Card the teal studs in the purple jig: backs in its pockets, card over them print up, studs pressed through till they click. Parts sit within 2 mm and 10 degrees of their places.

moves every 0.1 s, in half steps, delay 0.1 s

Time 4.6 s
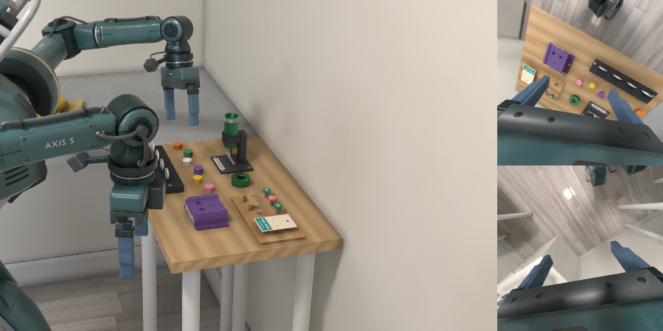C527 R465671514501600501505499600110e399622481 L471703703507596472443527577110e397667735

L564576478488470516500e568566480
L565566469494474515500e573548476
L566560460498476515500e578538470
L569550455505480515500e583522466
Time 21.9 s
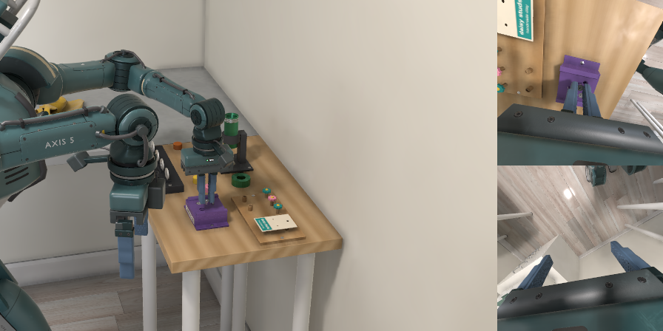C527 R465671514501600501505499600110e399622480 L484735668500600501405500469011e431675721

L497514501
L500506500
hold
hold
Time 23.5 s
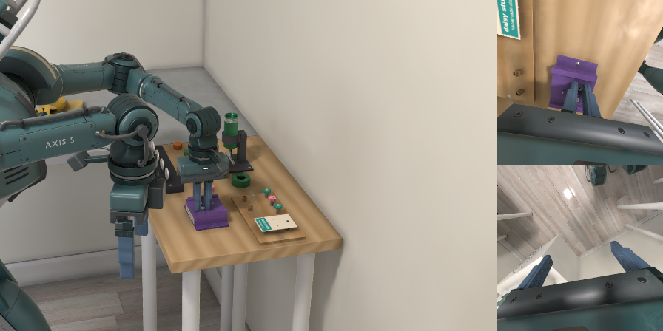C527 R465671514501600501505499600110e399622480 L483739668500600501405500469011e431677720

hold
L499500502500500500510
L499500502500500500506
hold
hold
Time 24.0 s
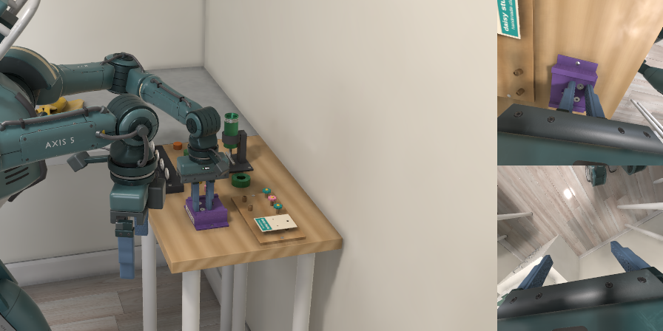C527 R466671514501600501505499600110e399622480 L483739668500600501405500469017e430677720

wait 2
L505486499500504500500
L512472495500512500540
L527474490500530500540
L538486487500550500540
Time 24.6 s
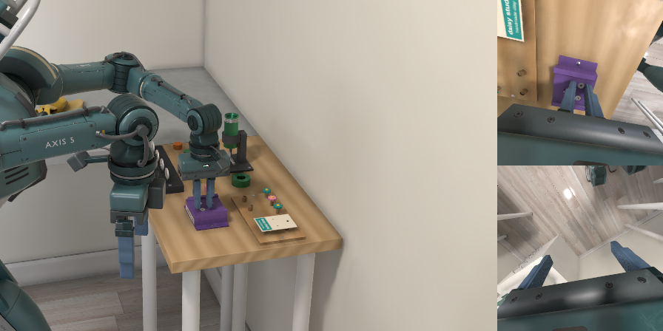C527 R466671514501600501505499600110e399622480 L484737668500600501404500472018e431676720

L546496485499562502540
L546498485499564502534
L546498485500564500500e532494473
L546498485500564500500e530492473
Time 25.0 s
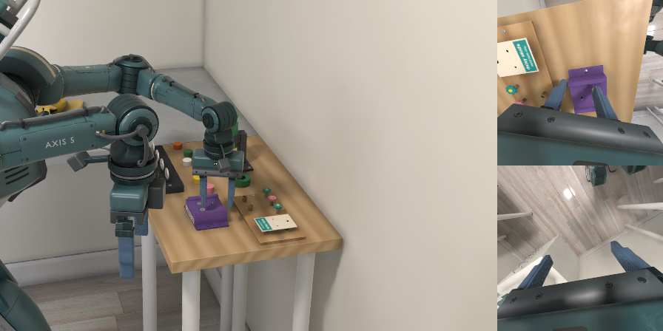C527 R466671514501600501505499600110e399622480 L493735665499600501401499512054e438676715

L546498485500564500500
L546500485500564500500
L546498485500564500500
L546498485498564499500
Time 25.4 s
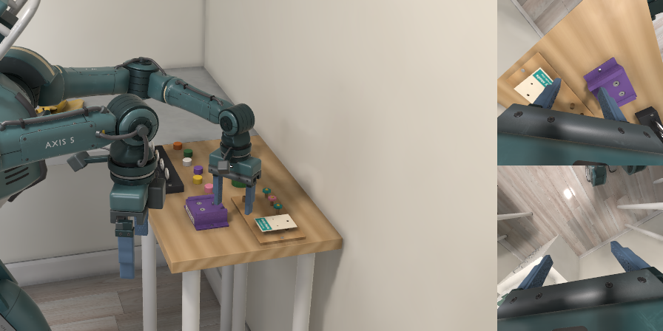C527 R466671514501600501505499600110e399622480 L502734662499600501416499555070e444675708

L546498485498564499500
L543500486500562500500
L540504487501556498500
L535510488501546498500
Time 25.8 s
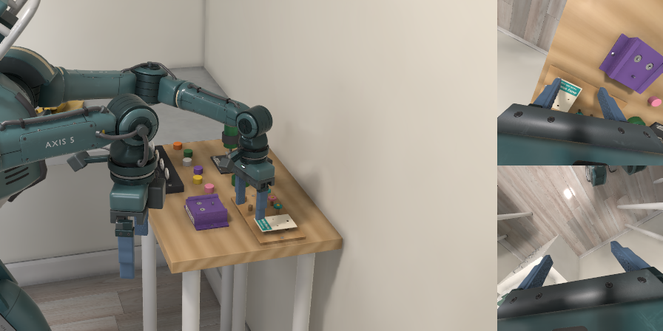C527 R466671514501600501505499600110e399622480 L513734659499600501453499589070e451675698

L523516493500526500500
L508518498500510500500e505500491
L500514500
L500504500
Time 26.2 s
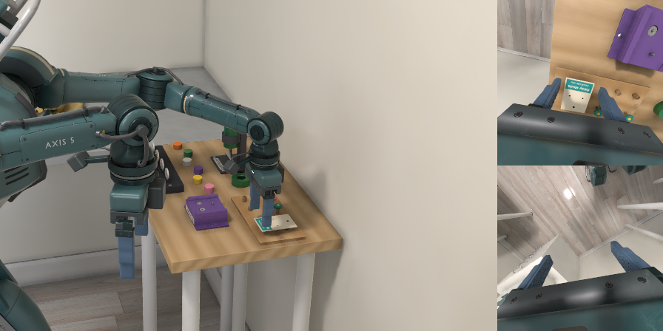C527 R466671514501600501505499600110e399622480 L517737658500600501469499595070e453676695

hold
hold
hold
L500514500
L500528500
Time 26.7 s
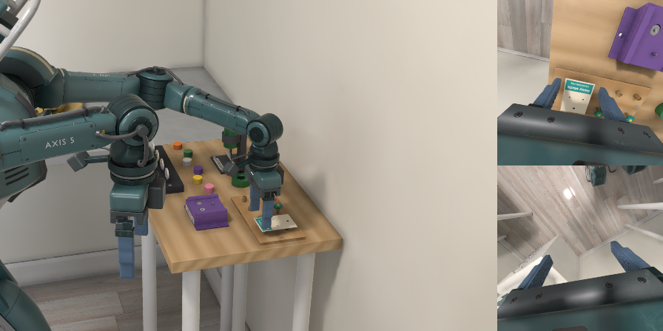C527 R465671514501600501505499600110e399622481 L517738657500600501469499595070e453676695

L500528500
L500518500
hold
L500502500
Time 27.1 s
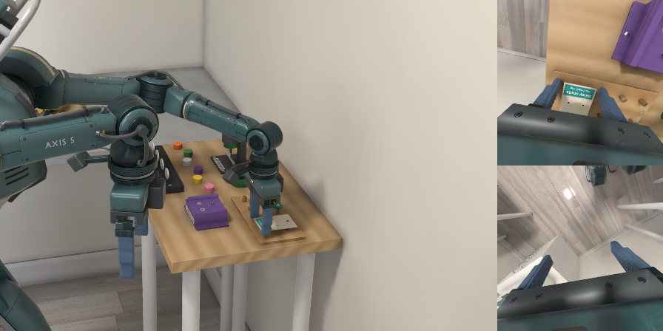C527 R466671514501600501505499600110e399622481 L517742657500600501469499595070e453678695

hold
hold
L500500500500500500497
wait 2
L500500500500500500497
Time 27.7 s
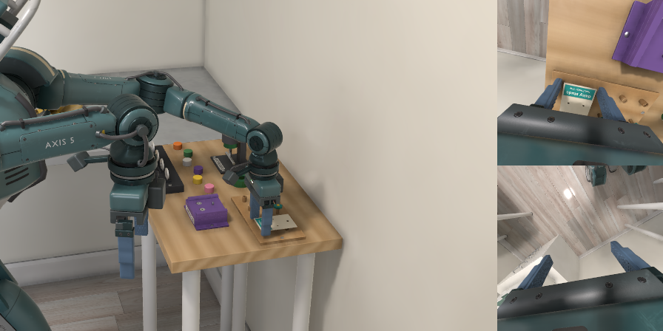C527 R466671514501600501505499600110e399622480 L517742657500600501469499595067e453678695

hold
L500500500500500500497
hold
L500500500500500500497
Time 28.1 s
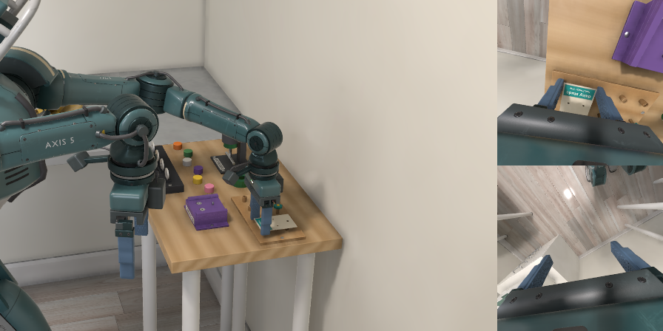C527 R466671514501600501505499600110e399622480 L517742657500600501469499595059e453678695

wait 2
L500480500
L495462501
L467458508
L433472516
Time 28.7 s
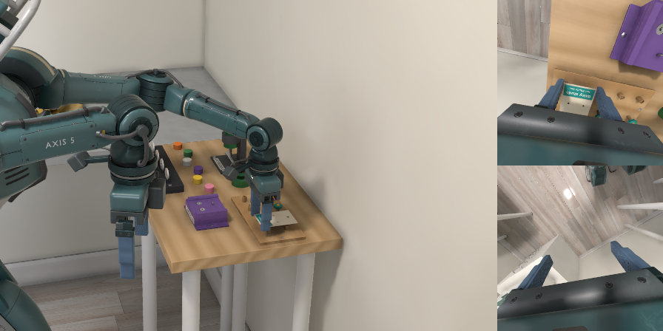C527 R466671514501600501505499600110e399622480 L517739657500600501469499595059e453676696

L411486524e446488575
L401496525
L400500524
L400500524
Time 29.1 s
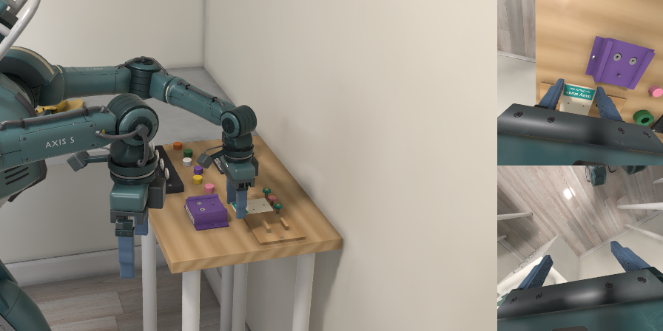C527 R466671514501600501505499600110e399622480 L500735662500600501469499595059e443674710

L404500525
L411500521
L428504516
L449508512
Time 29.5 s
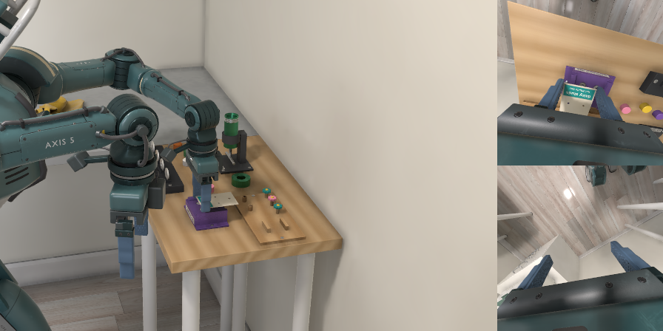C527 R465671514501600501505499600110e399622480 L478735667500600500469500595059e427673723

L472514509
L486516504
L497512501
hold
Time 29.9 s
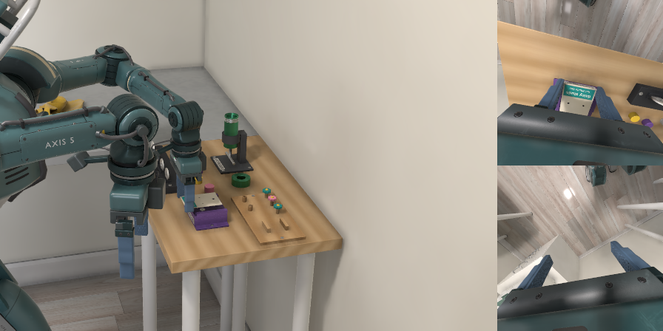C527 R466671514501600501505499600110e399622480 L473737668499600500469500595059e425674725

L500500500
hold
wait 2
L500504500502500501500
L500510500
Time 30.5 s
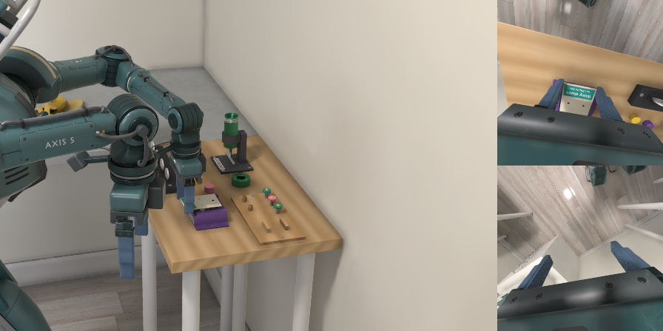C527 R466671514501600501505499600110e399622480 L473737668499600500469499595059e425674725

L500512500
L502510501
L502508501
L500506500
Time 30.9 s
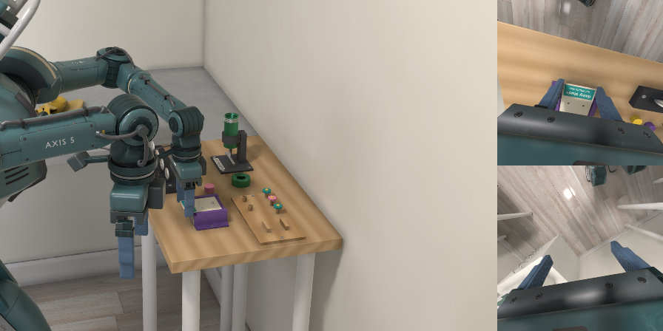C527 R465671514501600501505499600110e399622480 L473740669499600501469499595059e425675724

hold
hold
L500502500500500500510
hold
hold
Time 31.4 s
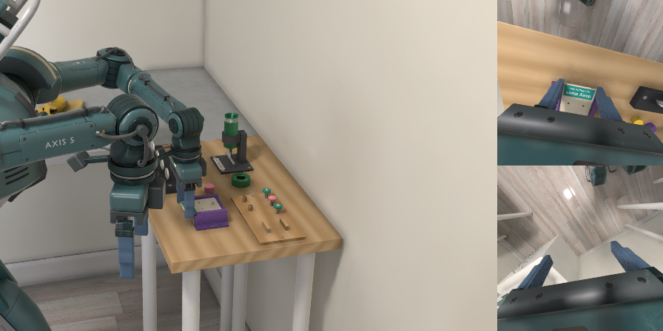C527 R465671514501600501505499600110e399622480 L473740668499600501469499595062e425675724

hold
hold
hold
L500478500
L503458502500498500500
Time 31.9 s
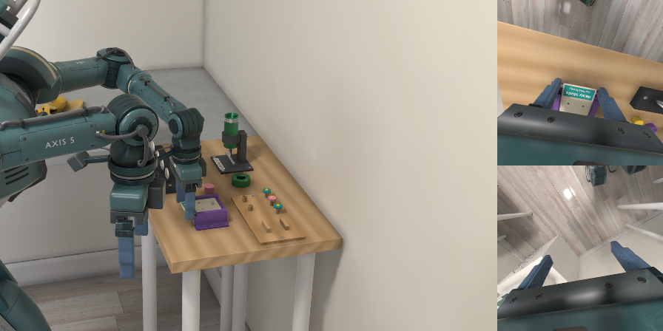C527 R466671514501600501505499600110e399622480 L473739668499600501469499595069e425674724

L524460514501480498500e504480500
L544476528500458500460
L560490536500444500460
L565498539500438500460
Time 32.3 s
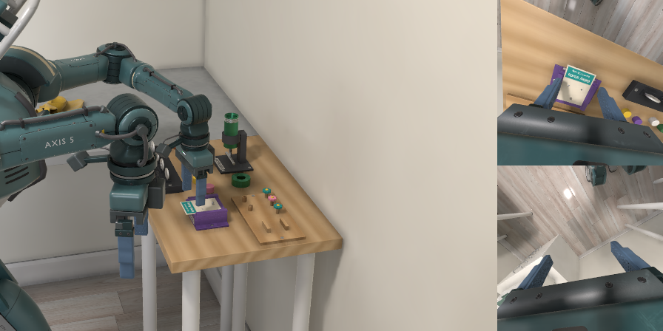C527 R466671514501600501505499600110e399621480 L481733673499600501446499584060e427672724

L565504539500436500468
L565504539499436497500
L566504537499436497500
L565502539501436498500
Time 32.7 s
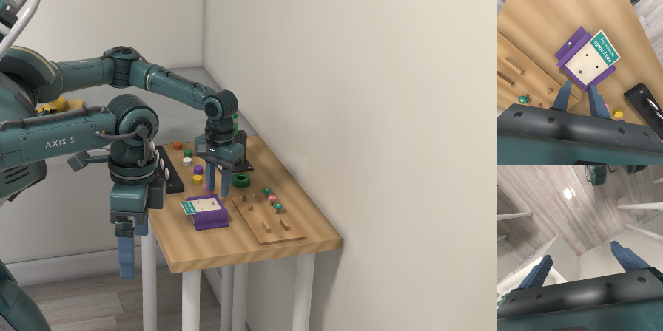C527 R466671514501600501505499600110e399621480 L493734680499600501417499556028e431673721

L564502538500436500500
L565502539501436498500e535500472
L566504537501436498500e537496469
L565504536501438498500
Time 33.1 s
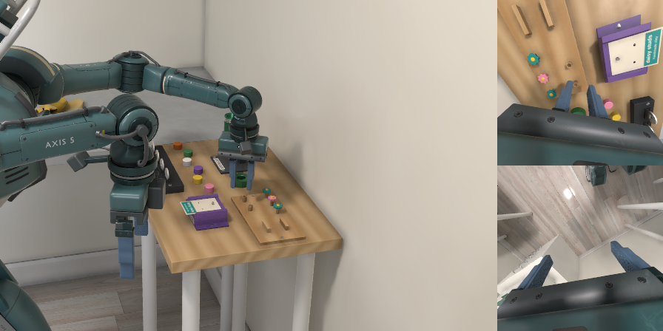C527 R465671514501600501505499600110e399622480 L509734689499600501400499506028e439674714

L559504535500442500500
L552506531500448500500
L536514521501466498500
L522522511501484498500
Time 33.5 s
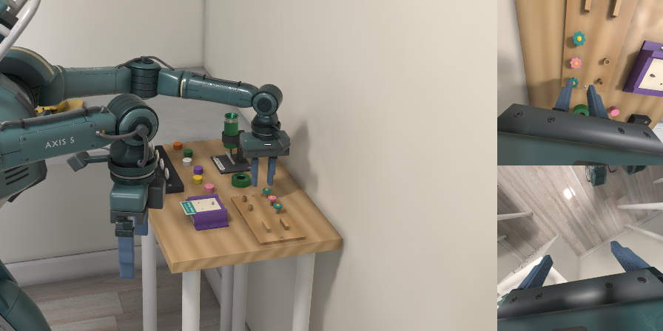C527 R466671514501600501505499600110e399622480 L519735695499600501404499472028e445674707

L509526505
L502524501
L499514502
hold
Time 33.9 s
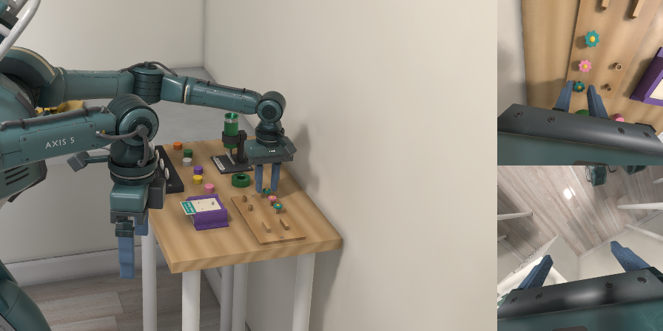C527 R466671514501600501505499600110e399622480 L521740696500600501405500469028e447676704

hold
hold
L500500500500500500482
hold
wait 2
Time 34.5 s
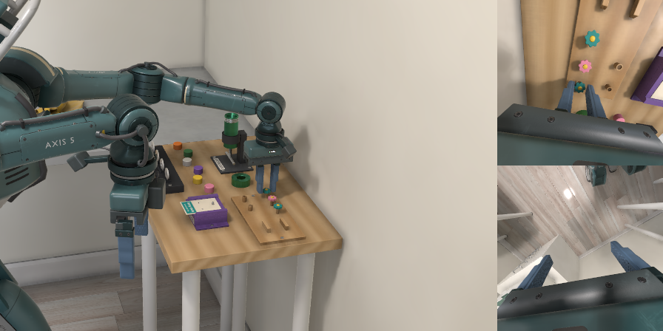C527 R466671514501600501505499600110e399622480 L521740696500600501405500469020e447676704

hold
hold
L500480500
L495462497
L468458483
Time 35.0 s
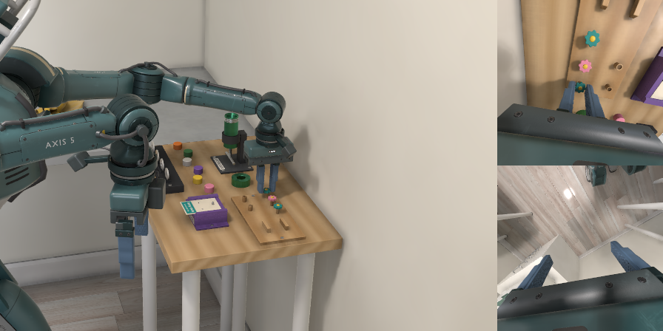C527 R466671514501600501505499600110e399622480 L521737696500600501405500469019e447675705

L439470469
L419484459e442490559
L411492454e446488552
L408498450
